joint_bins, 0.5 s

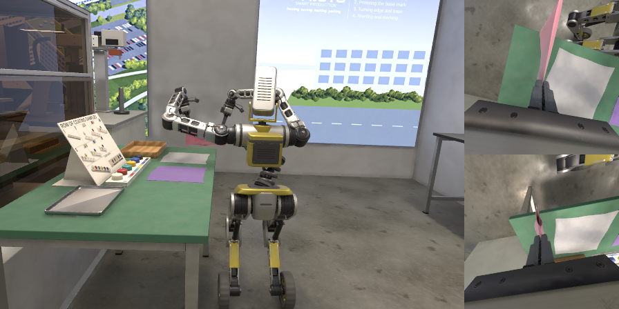R joints 140 -17 -116 61 -21 71 -28, 372 196 181, 0 29 -96, -100 0 0, 2. L joints 127 75 -96 87 117 -115 -68, 371 404 182, 1 -30 -95, -100 0 -1, 2. Torso joints 221. Base. Camera -1700 314 460, 97 -9 -22, -8 -100 5

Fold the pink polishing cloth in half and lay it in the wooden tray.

128 128 128 127 128 128 128 8 128 128 128 128 128 128 128 8 128 130 128 131
